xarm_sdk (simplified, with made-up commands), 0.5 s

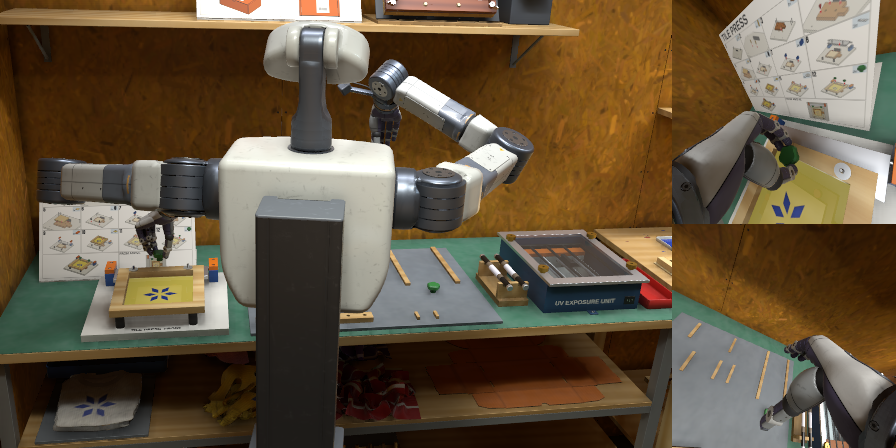R 612 -125 405, 0 0 -100, 100 0 0, 96, tips 15 -12 123, 21 106 124, 4 106 125, -13 107 122, -28 104 102. L 537 426 127, 0 0 -100, -48 -88 0, 28, tips 14 -23 124, 24 -67 126, 6 -67 125, -10 -42 56, -22 -42 51. Base. Camera -1139 -90 869, 93 3 -36, 5 -100 4
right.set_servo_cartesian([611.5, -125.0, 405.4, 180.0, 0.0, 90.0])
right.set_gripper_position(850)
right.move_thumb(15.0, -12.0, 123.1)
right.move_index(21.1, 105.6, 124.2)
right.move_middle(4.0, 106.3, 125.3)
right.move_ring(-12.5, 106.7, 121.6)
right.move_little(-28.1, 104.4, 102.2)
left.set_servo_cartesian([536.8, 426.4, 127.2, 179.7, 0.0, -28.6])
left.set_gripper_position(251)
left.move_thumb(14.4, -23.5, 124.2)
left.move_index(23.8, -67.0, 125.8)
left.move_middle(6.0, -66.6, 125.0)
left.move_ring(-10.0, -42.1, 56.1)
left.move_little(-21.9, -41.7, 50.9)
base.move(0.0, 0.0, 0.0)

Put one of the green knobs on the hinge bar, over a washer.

right.set_servo_cartesian([611.6, -124.9, 405.4, 180.0, 0.0, 90.0])
left.set_servo_cartesian([534.0, 498.2, 121.1, 180.0, 0.0, -17.9])
left.set_gripper_position(122)
left.move_thumb(18.3, -47.5, 117.2)
left.move_index(21.8, -52.0, 121.8)
left.move_middle(5.6, -55.8, 121.1)
left.move_ring(-10.0, -43.1, 56.1)
left.move_little(-21.5, -41.7, 50.8)
base.move(0.0, -0.2, 0.0)
